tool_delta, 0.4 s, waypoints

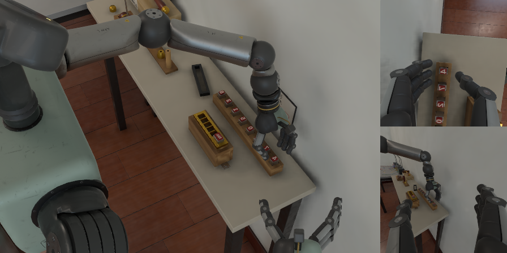R 218 847 477, 21 7 97, 96 -20 -19, 126, tips 0 -75 145, 23 74 147, 0 74 147, -23 74 147. L 234 1077 798, 20 94 -28, -88 4 -48, 46, tips 0 33 145, 23 -31 147, 0 -31 147, -23 -31 147. Base. Camera 1989, -1 77 64, 100 1 0

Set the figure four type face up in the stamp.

R500500500500500500500 L490499531500500500499t500500500i500500500m500500500r500500500 B500500500
